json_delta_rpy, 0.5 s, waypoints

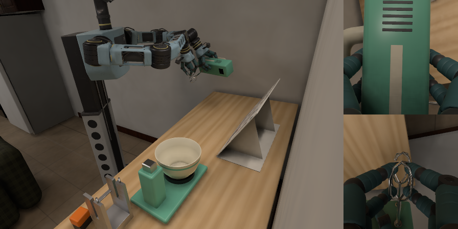R 483 126 265, 21 19 -96, -74 67 -3, 7, tips 19 -11 129, 19 13 130, -19 11 130, -19 -13 129. L 613 171 286, 56 -15 -81, -66 -67 -34, 64, tips 18 35 129, 19 -45 131, -19 -45 131, -19 35 131. Base. Camera 459 -1097 625, -8 88 -47, 100 5 -8

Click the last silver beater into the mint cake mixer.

{"right": {"position": {"x": -4.8, "y": -4.1, "z": -0.9}, "rotation": {"roll": -0.2, "pitch": 0.1, "yaw": -0.1}, "grip": 0.42, "thumb": {"thumb_x": -0.1, "thumb_y": -19.0, "thumb_z": 1.4}, "index": {"index_x": 0.0, "index_y": 18.1, "index_z": 0.1}, "middle": {"middle_x": 0.0, "middle_y": 21.4, "middle_z": 0.3}, "ring": {"ring_x": 0.0, "ring_y": -18.5, "ring_z": 1.3}}, "left": {"position": {"x": -1.6, "y": -0.7, "z": 1.7}, "rotation": {"roll": -0.1, "pitch": -0.2, "yaw": 0.3}, "grip": 0.45, "thumb": {"thumb_x": 0.2, "thumb_y": -40.0, "thumb_z": -15.8}, "index": {"index_x": 2.0, "index_y": 68.0, "index_z": -35.9}, "middle": {"middle_x": 2.0, "middle_y": 68.0, "middle_z": -36.1}, "ring": {"ring_x": 1.5, "ring_y": -59.0, "ring_z": -35.8}}, "base": {"forward": 0.1, "left": 0.0, "turn_left": 0.0}}
